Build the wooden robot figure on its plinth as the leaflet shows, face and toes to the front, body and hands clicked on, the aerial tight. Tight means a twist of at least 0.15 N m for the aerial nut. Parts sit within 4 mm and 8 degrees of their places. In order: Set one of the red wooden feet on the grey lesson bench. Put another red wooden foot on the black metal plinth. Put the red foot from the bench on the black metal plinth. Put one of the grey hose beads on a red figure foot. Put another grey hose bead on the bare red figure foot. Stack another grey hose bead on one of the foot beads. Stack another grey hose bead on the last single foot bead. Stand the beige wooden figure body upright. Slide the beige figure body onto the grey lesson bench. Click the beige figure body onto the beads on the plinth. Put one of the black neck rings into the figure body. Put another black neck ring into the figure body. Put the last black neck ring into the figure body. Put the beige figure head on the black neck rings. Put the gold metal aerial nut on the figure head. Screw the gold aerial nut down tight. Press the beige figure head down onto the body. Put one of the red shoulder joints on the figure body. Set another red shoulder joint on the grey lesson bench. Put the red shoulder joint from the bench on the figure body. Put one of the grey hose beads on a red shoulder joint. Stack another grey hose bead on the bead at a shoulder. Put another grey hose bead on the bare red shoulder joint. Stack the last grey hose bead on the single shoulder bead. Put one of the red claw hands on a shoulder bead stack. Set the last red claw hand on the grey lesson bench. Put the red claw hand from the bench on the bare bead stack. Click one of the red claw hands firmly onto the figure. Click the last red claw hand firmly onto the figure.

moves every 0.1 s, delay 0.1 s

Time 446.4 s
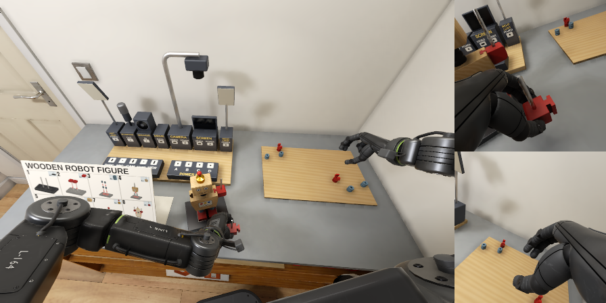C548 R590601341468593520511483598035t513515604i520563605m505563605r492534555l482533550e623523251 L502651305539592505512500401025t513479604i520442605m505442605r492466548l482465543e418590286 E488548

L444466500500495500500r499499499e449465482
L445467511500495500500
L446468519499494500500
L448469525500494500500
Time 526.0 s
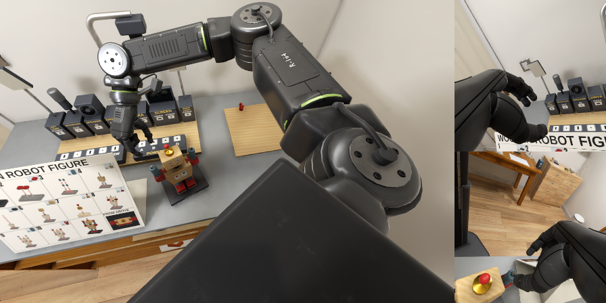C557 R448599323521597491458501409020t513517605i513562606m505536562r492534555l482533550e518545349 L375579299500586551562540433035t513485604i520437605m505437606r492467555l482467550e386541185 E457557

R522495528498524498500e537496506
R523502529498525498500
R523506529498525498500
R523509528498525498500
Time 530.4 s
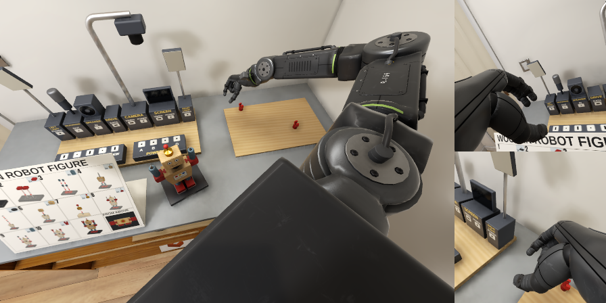C557 R504621395456587479458500591020t513517605i513562606m505536562r492534555l482533550e583552336 L375578299500586551562540433035t513485604i520437605m505437606r492467555l482467550e385541185 E457557

R523510525500525503500
R522510525500525502500
R522510525500525503500
R522510526500525503500
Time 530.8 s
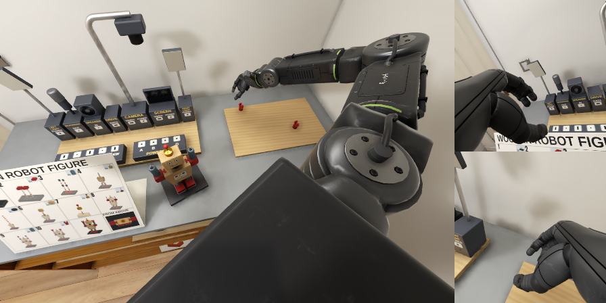C557 R512625404449586491484500599020t513517605i513562606m505536562r492534555l482533550e583552336 L375578299500586551562540433035t513485604i520437605m505437606r492467555l482467550e385541185 E457557

R522510526500525503500
R521511525501525502500
R520514524501525502500
R519517522502525502500
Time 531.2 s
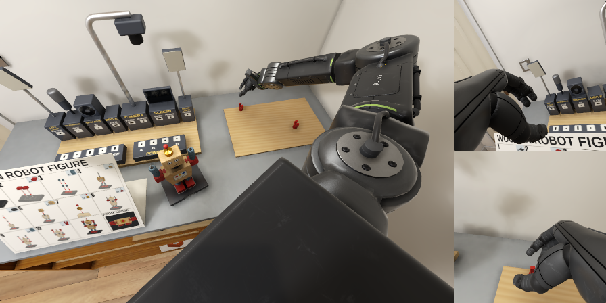C557 R519629413446584506512501599020t513517605i513562606m505536562r492534555l482533550e581554337 L375578299500586551562540433035t513485604i520437605m505437606r492467555l482467550e385541185 E457557

R517521520502526503500
R514525517502526503500
R512529513502526503500
R509532510502525502500
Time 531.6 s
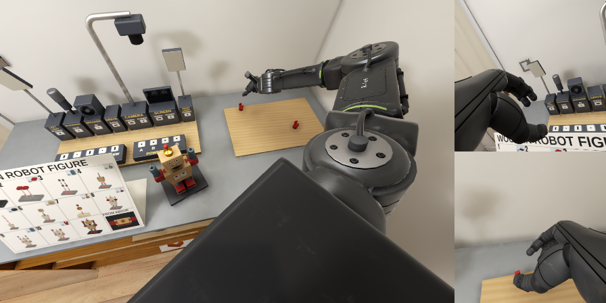C557 R524636421447582522539501592020t513517605i513562606m505536562r492534555l482533550e577558339 L375578299500586551562540433035t513485604i520437605m505437606r492467555l482467550e385541185 E457557

R507534507502525502500
R505535505502523502500e471524509
R503535502501517501500e473525506
R502533500e478524503
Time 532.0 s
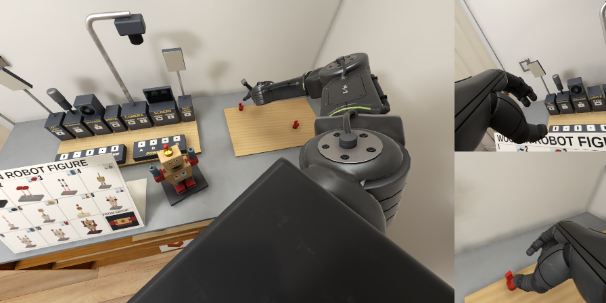C557 R527647424453580537562501578020t513517605i513562606m505536562r492534555l482533550e570565342 L375578299500586551562540433035t513485604i520437605m505437606r492467555l482467550e385541185 E457557

R501523499
hold
hold
hold
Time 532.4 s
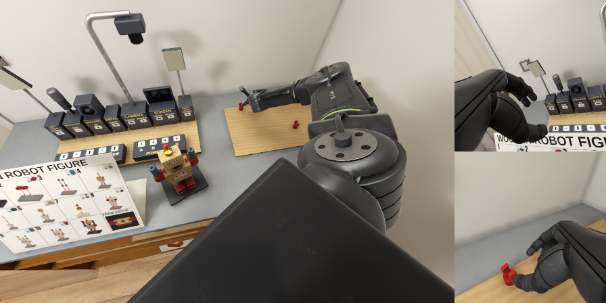C557 R527654424455580540566501575020t513517605i513562606m505536562r492534555l482533550e565571342 L375578299500586551562540433035t513485604i520437605m505437606r492467555l482467550e385540185 E457557

hold
R496506502
R492514506e483519499
R488521509e474528499
R487525510e470532496
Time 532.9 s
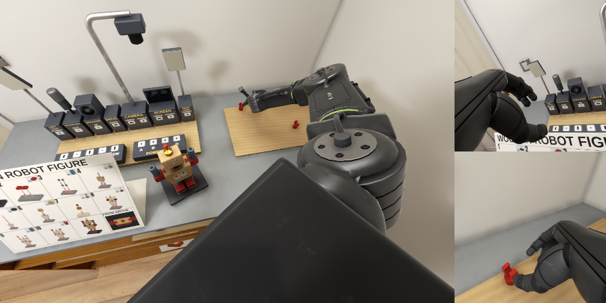C557 R526656425455580540566501575020t513517605i513562606m505536562r492534555l482533550e562573343 L375578299500586551562540433035t513485604i520437605m505437606r492467555l482467550e385541185 E457557

R489523508e470529495
R493521504501501500500e474526494
R497518501e479521494
R500516499e483519494
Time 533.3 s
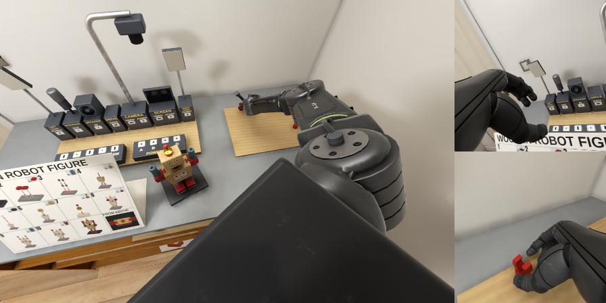C557 R523664428455580539566501575020t513517605i513562606m505536562r492534555l482533550e554582341 L375578299500586551562540433035t513485604i520437605m505437606r492467555l482467550e385541185 E457557

R501511499e487513495
R501505498
R500501498
hold
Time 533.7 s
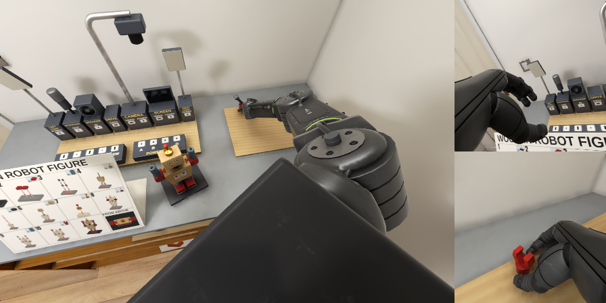C557 R522669429455580540567500574020t513517605i513562606m505536562r492534555l482533550e550587340 L375578299500586551562540433035t513485604i520437605m505437606r492467555l482467550e385541185 E457557

hold
Rt500506500i500492500
hold
Rt500506500i500492499
Rt500505499i500491499
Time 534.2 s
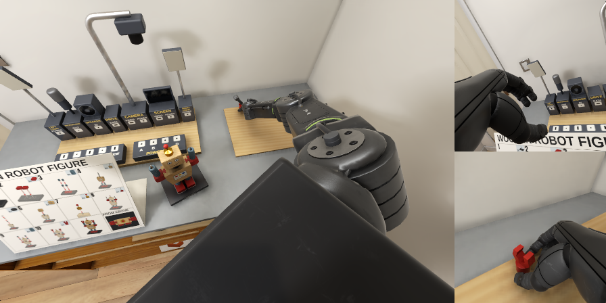C557 R522669428455580540567500574013t513521605i513557606m505536562r492534555l482533550e550587340 L375578299500586551562540433035t513485604i520437605m505437606r492467555l482467550e385541185 E457557

Rt500505500
Rt500502499i500497499
Rt500507498i501494498m500500498r500500498l500500498
Ri501495498m500500497
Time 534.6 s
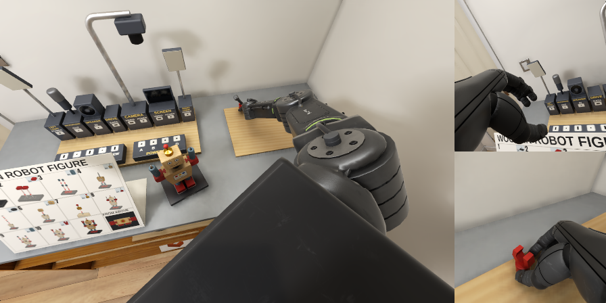C557 R522669428455580540567500574009t513523605i513552606m505536562r492534555l482533550e550587340 L375578299500586551562540433035t513485604i520437605m505437606r492467555l482467550e385541185 E457557

R500495499t500508498i501493498r500500497
R500487498m500500497l500500498
R497479492500497500500e525487501
R491475481500491500500t501507499m500500497r500500498l501500498e536481500
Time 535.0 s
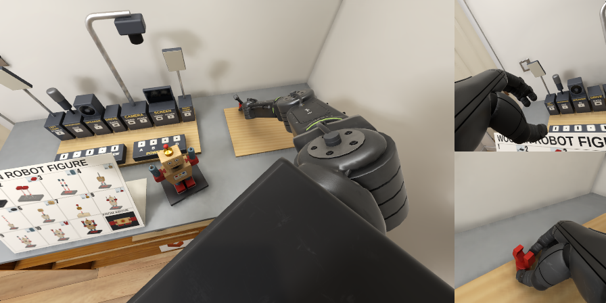C557 R522667428455580540567500574008t512524604i513552606m505536559r492534552l482533548e551586340 L375578299500586551562540433035t513485604i520437605m505437606r492467555l482467550e385541185 E457557

R485473470500484500500
R480472462500479501500
R477473458500477501500
R476474456500476501500
